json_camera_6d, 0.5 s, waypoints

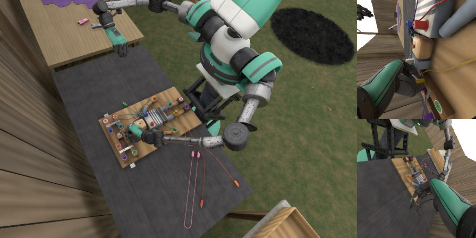R -315 -353 942, -23 60 77, 83 54 -17, 11, tips 22 31 124, 21 63 126, 5 50 120, -9 33 67, -20 34 60. L -262 106 911, -73 53 43, 38 84 -39, 8, tips 21 -31 125, 21 -64 125, 4 -44 116, -9 -33 67, -20 -34 60. Base. Camera 928, 12 -46 -88
{"right": {"position": [-0.315, -0.353, 0.942], "rotation": [0.516, -0.596, 0.615, 0.826, 0.537, -0.172], "gripper": 0.011, "thumb": [0.022, 0.031, 0.124], "index": [0.021, 0.063, 0.126], "middle": [0.005, 0.050, 0.120], "ring": [-0.009, 0.033, 0.067], "little": [-0.020, 0.034, 0.060]}, "left": {"position": [-0.262, 0.106, 0.911], "rotation": [0.565, 0.124, 0.816, 0.378, 0.840, -0.389], "gripper": 0.008, "thumb": [0.021, -0.031, 0.125], "index": [0.021, -0.064, 0.125], "middle": [0.004, -0.044, 0.116], "ring": [-0.009, -0.033, 0.067], "little": [-0.020, -0.034, 0.060]}, "base": [0.000, 0.000, 0.000]}

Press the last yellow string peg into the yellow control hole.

{"right": {"position": [-0.315, -0.353, 0.942], "rotation": [0.516, -0.596, 0.615, 0.826, 0.537, -0.172], "gripper": 0.011, "thumb": [0.022, 0.031, 0.124], "index": [0.021, 0.063, 0.126], "middle": [0.005, 0.050, 0.120], "ring": [-0.009, 0.033, 0.067], "little": [-0.019, 0.034, 0.060]}, "left": {"position": [-0.265, 0.111, 0.920], "rotation": [0.567, 0.123, 0.815, 0.378, 0.840, -0.390], "gripper": 0.008, "thumb": [0.021, -0.031, 0.125], "index": [0.021, -0.062, 0.125], "middle": [0.005, -0.045, 0.117], "ring": [-0.009, -0.033, 0.068], "little": [-0.019, -0.035, 0.060]}, "base": [0.000, 0.000, 0.000]}
